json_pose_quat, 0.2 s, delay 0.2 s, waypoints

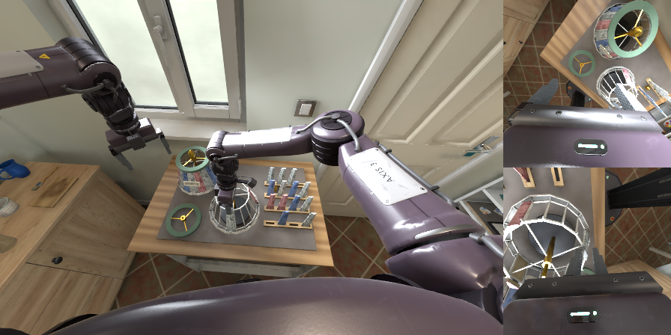R 422 47 200, -27 5 -96, -94 18 28, 20. L 533 283 400, 0 0 -100, 49 -87 0, 110. Base. Camera 133 -6 807, 62 -7 -78, -11 -99 0
{"right": {"position": [0.422, 0.047, 0.200], "rotation": [0.091, 0.633, -0.761, -0.106], "gripper": 0.020}, "left": {"position": [0.533, 0.283, 0.400], "rotation": [0.000, 0.967, 0.253, -0.001], "gripper": 0.110}, "base": [0.000, 0.000, 0.000]}

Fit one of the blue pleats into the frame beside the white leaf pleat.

{"right": {"position": [0.427, 0.027, 0.223], "rotation": [0.092, 0.633, -0.761, -0.106]}, "left": {"rotation": [0.001, 0.969, 0.247, 0.000]}}
